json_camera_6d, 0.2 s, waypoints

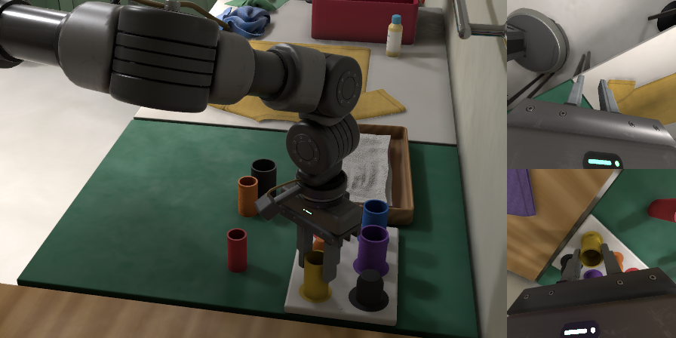R 92 139 1008, 1 85 53, -68 -38 63, 36. L -281 -329 1542, 0 85 53, 79 -33 52, 27. Camera 716, -1 -85 -53
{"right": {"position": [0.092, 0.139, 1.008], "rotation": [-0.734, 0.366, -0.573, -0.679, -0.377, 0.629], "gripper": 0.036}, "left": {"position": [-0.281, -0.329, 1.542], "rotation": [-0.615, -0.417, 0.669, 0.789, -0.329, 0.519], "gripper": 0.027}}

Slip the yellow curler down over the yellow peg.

{"right": {"position": [0.091, 0.139, 1.008], "rotation": [-0.734, 0.366, -0.572, -0.679, -0.379, 0.629], "gripper": 0.047}, "left": {"position": [-0.281, -0.329, 1.542], "rotation": [-0.615, -0.417, 0.670, 0.789, -0.329, 0.519], "gripper": 0.027}}
